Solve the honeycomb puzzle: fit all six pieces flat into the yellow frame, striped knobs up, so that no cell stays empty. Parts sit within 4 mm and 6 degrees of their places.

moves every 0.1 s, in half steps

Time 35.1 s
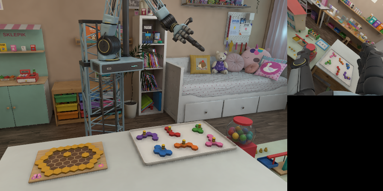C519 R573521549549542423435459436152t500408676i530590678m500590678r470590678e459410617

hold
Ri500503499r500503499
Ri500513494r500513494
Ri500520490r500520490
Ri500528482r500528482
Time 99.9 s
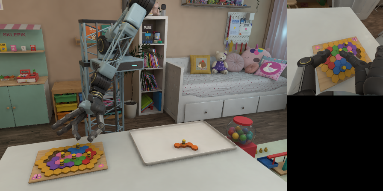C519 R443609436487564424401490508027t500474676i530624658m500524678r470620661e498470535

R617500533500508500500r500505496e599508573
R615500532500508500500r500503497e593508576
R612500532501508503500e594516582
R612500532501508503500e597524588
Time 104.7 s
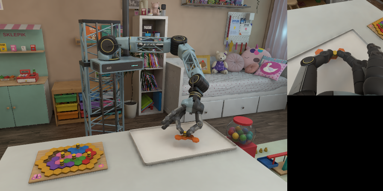C519 R550615459466564431407488535009t500482675i530602673m500514677r470603673e561530614

Rr500494503
R489496499500498500500i500496502r500494503
R477490496500496500500
R452482492500490500500
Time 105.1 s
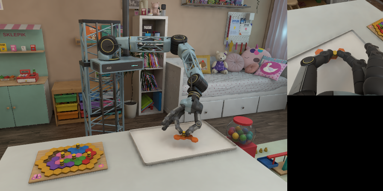C519 R547614459466564431407488534009t500482675i530597675m500514677r470596676e561528614

R429478488500484500500e490412472
R420480488501482498500e482390458
R426484489501482498500
R433488488500484500500
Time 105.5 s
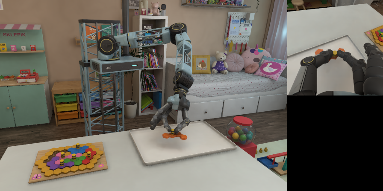C519 R533610456476564427403488522009t500482675i530596676m500514677r470595677e557507605

R433490488500486500500
R429492488500486500500e436384405
R421494486501482498500e423390396
R416496486501480498500e420408396
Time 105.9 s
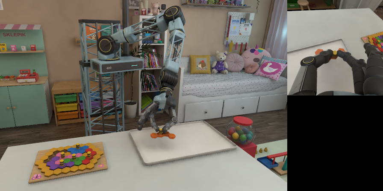C519 R518608453484563424401488511008t500482675i530596676m500514677r470595677e546484587

R412498486501476498500e417424397
R404498483499476497500e423446405
R401500484501476498500e435470416
R397500484501476498500e438484418
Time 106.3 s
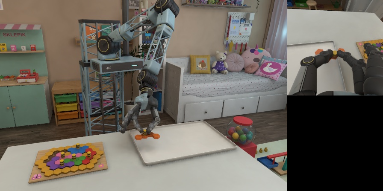C519 R500608449497563423401488494008t500482675i530596676m500514677r470595677e531473568

R392502481501476498500e427488409
R389502482501474498500e412486403
R390500480501474498500e405488404
R388498479501474498500e400494408
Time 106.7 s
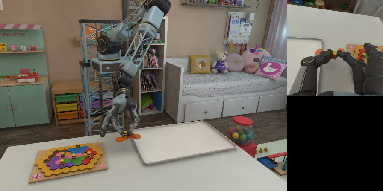C519 R478608445512563424404489476008t500482675i530596676m500514677r470595677e515471549

R386500478500474500500e398502412
R384500479500474500500e396510415
R382500478500474500500e394516419
R377500475501472498500e391524421
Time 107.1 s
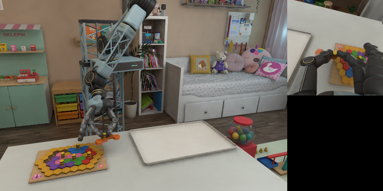C519 R455608441527563427410490458008t500482675i530596676m500514677r470595677e494472531

R372500475501470498500e387532424
R366500474500468500500e380540427
R361500474500468500500e377546434
R363504475500468500500e377554441
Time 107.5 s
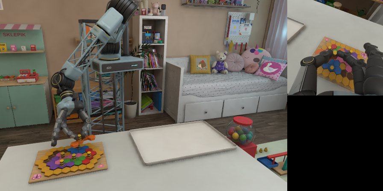C519 R429608436543563436421491439008t500482675i530596676m500514677r470595677e470480516

R372508475500470500500e379558449
R395518479500476500500e397560459
R419530485500482500500e419560469
R450540491500490500500e446554477
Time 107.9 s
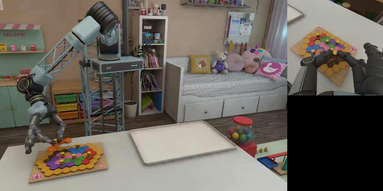C519 R407612431554563445434492425008t500482675i530596676m500514677r470595677e448492506

R473542494500496500500
R492534498
R500522500
R502510501
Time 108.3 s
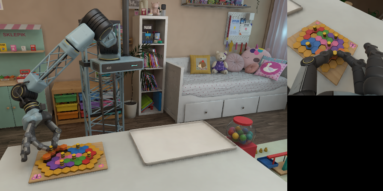C519 R403619430556563446436492424008t500482675i530596676m500514677r470595677e444499504

R501502498499500502500
hold
R500500500
hold
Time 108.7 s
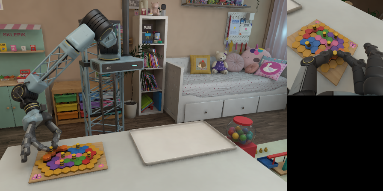C519 R403620430555564446436491424008t500482675i530596676m500514677r470595677e444499504

R501502498
R502504497
R501508498500498500500
R498508499
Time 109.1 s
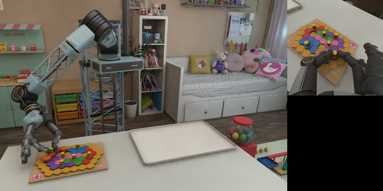C519 R403621430556564447437491423008t500482675i530596676m500514677r470595677e444500504

R498506499
R499506502
R501506503
R500508500
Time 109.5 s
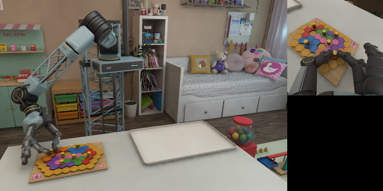C519 R403622430556564447437491423008t500482675i530596676m500514677r470595677e443501503

R500510500
R499510502
R500508500
hold
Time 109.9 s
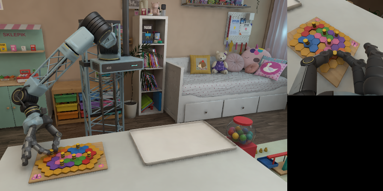C519 R403623430556563447437491423008t500482675i530596676m500514677r470595677e443502503

R501500498
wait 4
Ri500499500m500481492
hold
R498500499500502500500
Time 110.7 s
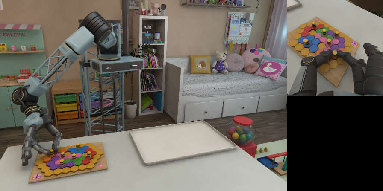C519 R403623430556564447437491423008t500482675i530595676m500514677r470595677e443502503

R498502499503502499500
R498504499
R499506497505500498500
R497508496506500497500
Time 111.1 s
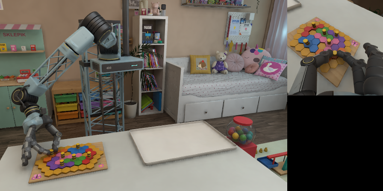C519 R403623430556564448436493423008t500482675i530595676m500514677r470595677e443502503

hold
R499508497503500499500
R501500498499500502500
hold
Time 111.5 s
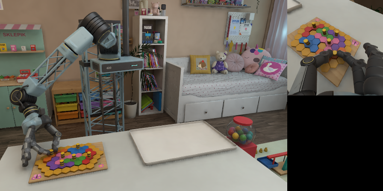C519 R403623430557564449436495423008t500482675i530595676m500514677r470595677e442502503

R501502498
hold
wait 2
R500502500499500502500
R502502501499502502500
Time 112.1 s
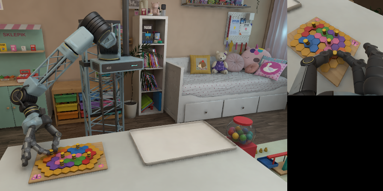C519 R403623430556564448436493423008t500482675i530595676m500514677r470595677e442502503

R502502501500504500500
R501502498505502498500
R499502497509500496500
R499504497511500497500
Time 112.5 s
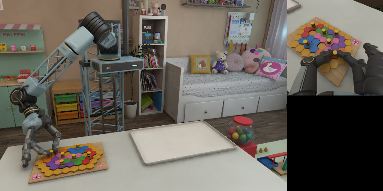C519 R403624430556566450435498424008t500482675i530595676m500514677r470595677e442502503

R498504499508500498500
R498502499505500498500
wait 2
R500504500t500512495m500484493
R500506500t500505498m500493497
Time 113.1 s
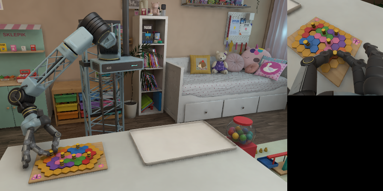C519 R403624430557567452435501424008t500482675i530595676m500514677r470595677e441503503

Rt500499500m500500501
Rm500501500
Rt500499500
R501498498t500499500m500501499
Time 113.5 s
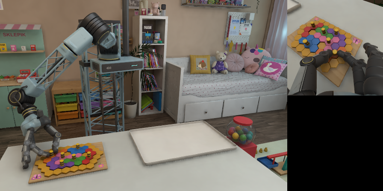C519 R403625430557567452435501424012t500481675i530595676m500516678r470595677e441503503

R501486498t500498500m500502500
R500472500
R498452503t500495500i500504498m500505500r500504498
R493436508t500492500i500516492m500509500r500516491
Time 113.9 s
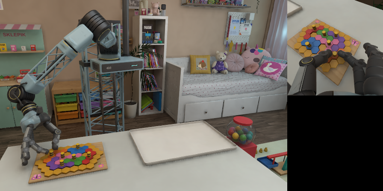C519 R403620430557567452435501424016t500478676i530595676m500518678r470595676e442499504

R478420520t500489500i500520489m500511500r500520488e503448515
R461414533t500488500i500519488m500513500r500519488
R444418547t500489500i500514490m500511500r500515490
R440428551t500493500i500511491r500511492
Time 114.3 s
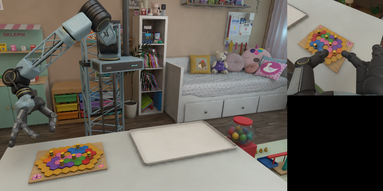C519 R395602436557567452435500424042t500466676i530617663m500532678r470617663e441487508

R451446544r500507494
R469464526i500503497
R486484513i500504496
Rr500504496
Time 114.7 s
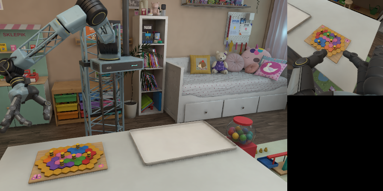C519 R388594442557567452435501424049t500463676i530621660m500535678r470621661e437481510

Rr500505496
Ri500503497
hold
Rr500501499
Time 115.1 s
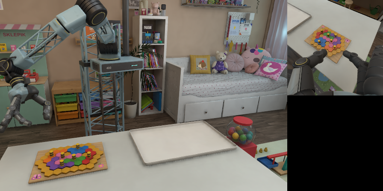C519 R388594442557567452435501424049t500463676i530620661m500535678r470625657e436481510

Ri500503497
hold
Ri500503497
Ri500503497
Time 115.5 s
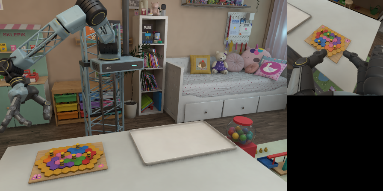C519 R388594442557567452435501424049t500463676i530619662m500535678r470625657e436481510

Ri500503497
Ri500503497
Ri500503497
